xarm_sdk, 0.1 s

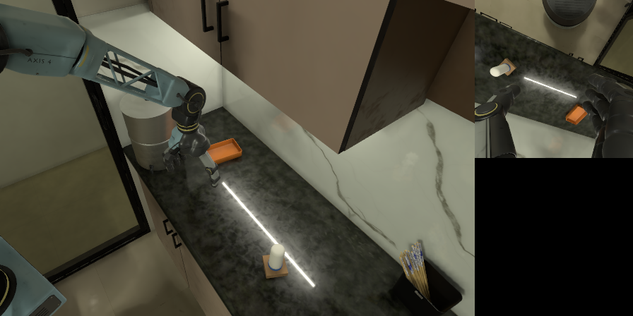R 641 -139 399, 0 0 -100, 0 100 0, 127, tips 0 -78 176, 30 73 178, 0 73 178, -30 73 178. Camera 161 -621 1141, 58 39 -72, 56 -83 1
arm.set_servo_cartesian([640.9, -139.0, 398.5, -179.9, -0.1, 179.9])
arm.set_gripper_position(709)
arm.move_thumb(0.0, -77.5, 176.1)
arm.move_index(30.3, 72.8, 177.9)
arm.move_middle(0.0, 72.8, 177.9)
arm.move_ring(-30.3, 72.8, 177.9)

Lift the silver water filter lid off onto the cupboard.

arm.set_servo_cartesian([666.4, -89.9, 398.4, -180.1, 0.0, 180.0])
arm.set_gripper_position(621)
arm.move_thumb(0.0, -70.5, 176.1)
arm.move_index(30.3, 61.8, 177.9)
arm.move_middle(0.0, 61.8, 177.9)
arm.move_ring(-30.3, 61.8, 177.9)
